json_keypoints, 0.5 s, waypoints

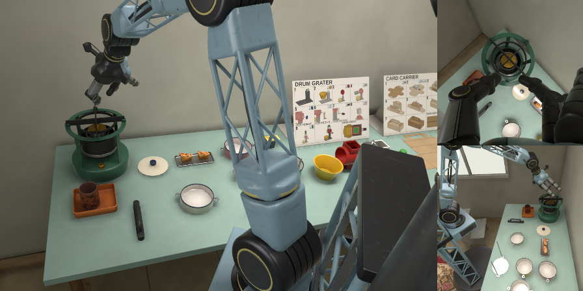R 724 -378 1126, 41 -17 -89, -20 -98 10, 34, tips 0 -30 176, 30 124 157, 0 27 178, -30 120 161. Base. Camera 100 450 1695, 20 -77 -60, -94 -32 10
{"arm": {"points": [674.6, -357.0, 1233.5, 729.3, -351.6, 1123.5, 718.8, -404.0, 1128.8], "thumb": [0.0, -29.7, 175.8], "index": [30.3, 124.3, 157.3], "middle": [0.0, 27.3, 178.2], "ring": [-30.3, 120.4, 160.8]}, "base": [0.0, 0.0, 0.000]}

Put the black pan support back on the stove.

{"arm": {"points": [670.9, -354.2, 1238.3, 724.8, -348.3, 1128.0, 714.5, -400.6, 1133.2], "thumb": [0.0, -29.9, 175.8], "index": [30.3, 124.7, 156.9], "middle": [0.0, 27.6, 178.2], "ring": [-30.3, 125.9, 156.5]}, "base": [0.0, -0.3, 0.000]}
